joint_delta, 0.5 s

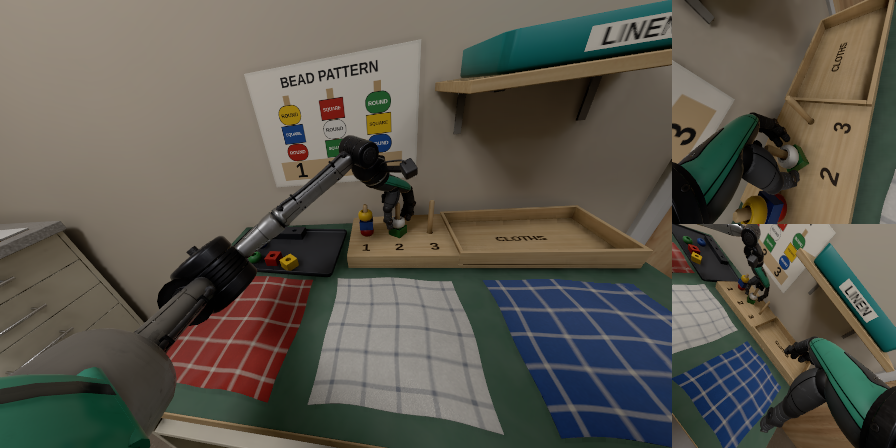R joints 99 55 -42 107 -90 92 -173, 515 -189 265, 9 0 -100, 74 67 7, 96, tips 15 -12 123, 21 106 124, 4 106 125, -13 107 122, -28 104 102. L joints 84 38 -48 80 60 -78 11, 688 202 84, -1 0 -100, -94 33 1, 46, tips 15 -16 125, 24 -77 126, 6 -77 126, -10 -40 66, -22 -39 59. Torso joints 141. Base. Head 32 17. Camera 200 49 381, 71 50 -50, 51 -85 -14

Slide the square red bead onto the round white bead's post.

R502499500500500501500500 L557490502479520457494500t500500500i500500500m500500500r500500500l500500500
